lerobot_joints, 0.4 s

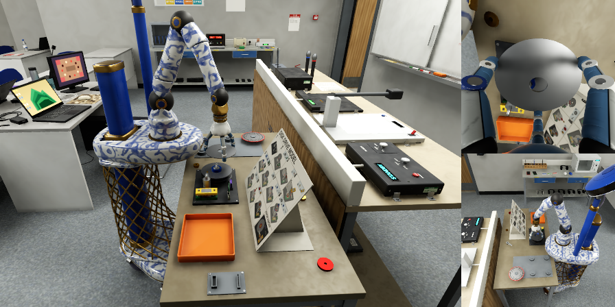R joints -21 16 -35 141 21 28 -23, 342 -58 933, 1 1 -100, 99 -15 0, 133, tips 0 -76 148, 65 37 148, -63 37 148. Torso joints 578. Base. Camera 549 -1150 1512, -13 87 -47, 99 15 0
{"j1.pos": -20.7, "j2.pos": 15.6, "j3.pos": -35.1, "j4.pos": 140.7, "j5.pos": 20.6, "j6.pos": 27.8, "j7.pos": -22.9, "grip.pos": 94, "thumb_x.pos": 0.0, "thumb_y.pos": -75.5, "thumb_z.pos": 147.9, "index_x.pos": 65.0, "index_y.pos": 36.8, "index_z.pos": 147.9, "middle_x.pos": -63.4, "middle_y.pos": 36.5, "middle_z.pos": 148.4, "t1.pos": 577.5, "forward.pos": 0.0, "left.pos": 0.0, "turn_left.pos": 0.0}

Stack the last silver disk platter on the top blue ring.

{"j1.pos": -3.3, "j2.pos": 24.3, "j3.pos": -27.0, "j4.pos": 140.6, "j5.pos": 32.3, "j6.pos": 20.1, "j7.pos": -43.2, "grip.pos": 83, "thumb_x.pos": 0.0, "thumb_y.pos": -62.4, "thumb_z.pos": 150.5, "index_x.pos": 48.6, "index_y.pos": 25.8, "index_z.pos": 151.1, "middle_x.pos": -48.4, "middle_y.pos": 27.8, "middle_z.pos": 151.9, "t1.pos": 577.4, "forward.pos": -0.2, "left.pos": -0.1, "turn_left.pos": 0.0}
